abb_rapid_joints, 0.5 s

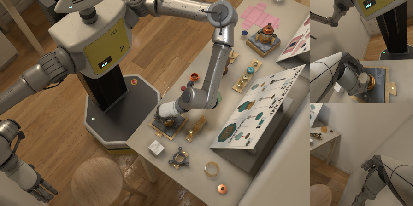R joints -29 78 62 131 90 -88 24, 384 -554 243, 0 0 -100, 100 0 0, 104, tips 9 -10 133, 25 112 135, 7 113 135, -11 113 131. L joints 97 41 -107 94 -33 53 87, 482 -16 61, 0 0 -100, 69 72 0, 32, tips 15 -26 134, 26 -74 135, 7 -74 135, -11 -47 60. Torso joints 605. Base. Camera 888 -371 1301, -36 26 -89, 71 70 -8
T_ROB_R: MoveAbsJ [-29.2,77.7,61.8,130.5,89.6,-87.5,24.0], vmax, fine, tool0;
T_ROB_R: g_MoveTo 103.7;
T_ROB_R: Set_thumb [8.8,-10.0,133.1];
T_ROB_R: Set_index [24.9,112.2,134.9];
T_ROB_R: Set_middle [6.5,112.7,135.3];
T_ROB_R: Set_ring [-11.4,113.1,131.4];
T_ROB_L: MoveAbsJ [97.3,41.1,-107.2,94.3,-33.2,52.8,86.9], vmax, fine, tool0;
T_ROB_L: g_MoveTo 31.6;
T_ROB_L: Set_thumb [14.6,-26.3,134.1];
T_ROB_L: Set_index [25.9,-73.9,135.5];
T_ROB_L: Set_middle [7.3,-74.3,135.3];
T_ROB_L: Set_ring [-10.8,-46.9,60.1];
Set_torso [605.5];
Set_base [0.0,0.0,0.0];

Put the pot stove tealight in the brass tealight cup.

T_ROB_L: MoveAbsJ [96.7,41.0,-107.5,94.4,-33.5,52.1,86.9], vmax, fine, tool0;
T_ROB_L: g_MoveTo 16.5;
T_ROB_L: Set_thumb [13.6,-35.4,132.1];
T_ROB_L: Set_index [25.4,-69.6,134.6];
T_ROB_L: Set_middle [7.0,-69.8,134.4];
T_ROB_L: Set_ring [-10.8,-46.2,60.3];
